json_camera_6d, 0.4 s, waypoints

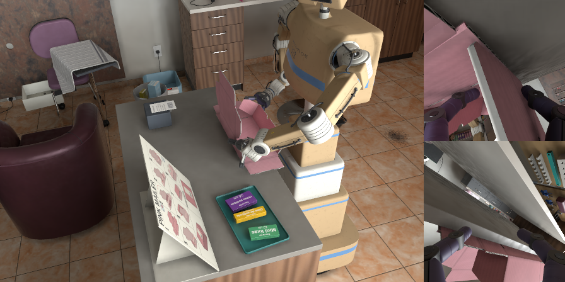R 181 -145 1960, -68 58 -45, 69 72 -9, 66, tips 0 -42 146, 0 41 147. L 127 11 1658, -9 -9 99, -96 -25 -11, 59, tips 0 47 146, 0 -29 144. Base. Camera 1924, -5 -79 -61
{"right": {"position": [0.181, -0.145, 1.960], "rotation": [-0.269, 0.369, 0.890, 0.685, 0.723, -0.092], "gripper": 0.066, "thumb": [0.000, -0.042, 0.146], "index": [0.000, 0.041, 0.147]}, "left": {"position": [0.127, 0.011, 1.658], "rotation": [-0.258, 0.964, 0.064, -0.962, -0.250, -0.112], "gripper": 0.059, "thumb": [0.000, 0.047, 0.146], "index": [0.000, -0.029, 0.144]}, "base": [0.000, 0.000, 0.000]}

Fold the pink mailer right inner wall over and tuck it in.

{"right": {"position": [0.177, -0.192, 1.912], "rotation": [-0.362, 0.390, 0.847, 0.694, 0.719, -0.034], "gripper": 0.066, "thumb": [0.000, -0.042, 0.146], "index": [0.000, 0.042, 0.146]}, "left": {"position": [0.130, 0.017, 1.664], "rotation": [-0.260, 0.964, 0.058, -0.961, -0.252, -0.117], "gripper": 0.073, "thumb": [0.000, 0.044, 0.146], "index": [0.000, -0.044, 0.147]}, "base": [0.000, 0.001, 0.000]}
